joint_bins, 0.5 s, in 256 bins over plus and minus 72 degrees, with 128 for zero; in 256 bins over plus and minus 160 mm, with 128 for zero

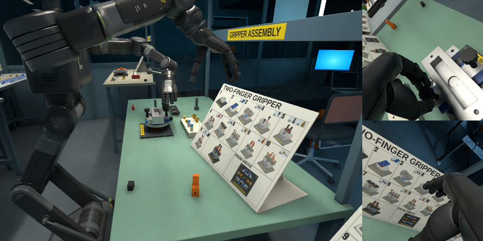R joints 97 71 -78 94 79 -74 23, 510 -420 329, 0 0 -100, 100 0 0, 96, tips 15 -12 123, 21 106 124, 4 106 125, -13 107 122, -28 104 102. L joints 90 27 -107 90 120 -46 -52, 427 0 120, 0 -1 -100, 17 99 -1, 19, tips 15 -28 125, 24 -62 126, 7 -63 126, -10 -40 66, -21 -39 59. Torso joints 380. Base. Camera 303 -995 429, 18 92 -35, 98 -20 0

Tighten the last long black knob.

128 128 128 128 128 128 128 255 128 128 128 128 128 128 128 128 128 128 128 128 128 128 128 121 119 138 110 136 99 91 5 129 118 124 127 133 126 127 133 126 128 128 124 128 128 125 128 128 128 128
